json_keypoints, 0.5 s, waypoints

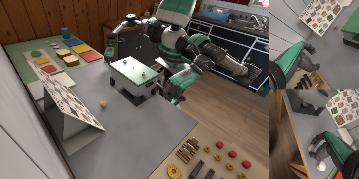R 439 -268 17, 0 0 -100, 64 77 0, 28, tips 15 23 125, 24 66 126, 6 67 126, -10 41 66, -22 39 59. L 485 405 231, 0 0 -100, -97 26 0, 45, tips 15 -17 124, 24 -77 125, 6 -76 126, -10 -40 66, -21 -39 60. Base. Camera 904 668 638, -47 -60 -65, -82 57 7
{"right": {"points": [439.4, -268.6, 136.7, 423.6, -287.0, 16.7, 454.2, -250.0, 16.6], "thumb": [15.0, 23.1, 124.8], "index": [23.9, 65.5, 125.9], "middle": [6.4, 66.6, 125.5], "ring": [-9.7, 40.6, 65.9], "little": [-21.7, 39.0, 59.5]}, "left": {"points": [484.7, 405.1, 350.8, 453.6, 413.8, 230.8, 516.0, 396.9, 230.8], "thumb": [15.0, -17.0, 124.3], "index": [23.7, -76.7, 125.4], "middle": [6.2, -76.5, 125.5], "ring": [-9.6, -40.0, 66.0], "little": [-21.4, -39.1, 59.6]}, "base": [0.0, 0.0, 0.000]}

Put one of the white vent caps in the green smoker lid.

{"right": {"points": [439.5, -268.7, 137.3, 429.4, -280.2, 17.3, 448.6, -256.9, 17.3], "thumb": [15.9, 36.7, 122.1], "index": [23.0, 60.5, 124.1], "middle": [6.4, 60.4, 124.0], "ring": [-9.7, 40.6, 62.9], "little": [-20.7, 39.0, 56.5]}, "left": {"points": [484.7, 405.0, 350.8, 453.8, 413.7, 230.8, 516.0, 396.9, 230.8], "thumb": [14.9, -17.3, 124.3], "index": [23.4, -77.2, 125.3], "middle": [6.2, -76.4, 125.6], "ring": [-9.6, -40.0, 66.2], "little": [-21.2, -39.3, 59.5]}}
